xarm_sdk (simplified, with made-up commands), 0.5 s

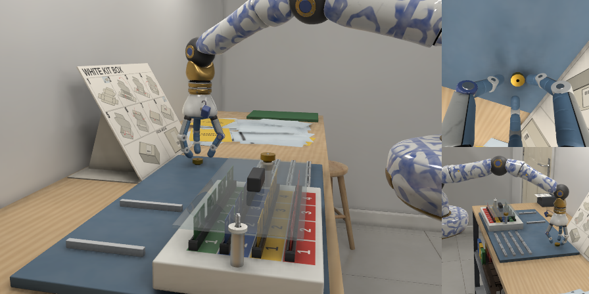R 651 -226 51, 1 0 -100, 100 -9 1, 44, tips 0 -30 147, 26 15 146, -26 15 147. Base. Camera 360 818 298, 21 -95 -21, -97 -22 2
arm.set_servo_cartesian([650.7, -225.6, 50.6, 179.6, -0.1, 84.6])
arm.set_gripper_position(264)
arm.move_thumb(0.0, -30.3, 146.5)
arm.move_index(25.9, 15.1, 146.5)
arm.move_middle(-25.9, 14.8, 146.7)
base.move(0.0, 0.0, 0.0)

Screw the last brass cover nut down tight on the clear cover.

arm.set_servo_cartesian([653.7, -220.4, 47.6, 179.6, -0.1, 84.6])
arm.set_gripper_position(257)
arm.move_thumb(0.0, -27.8, 146.5)
arm.move_index(23.6, 13.7, 146.5)
arm.move_middle(-23.5, 13.4, 146.7)
base.move(-0.1, 0.1, 0.0)
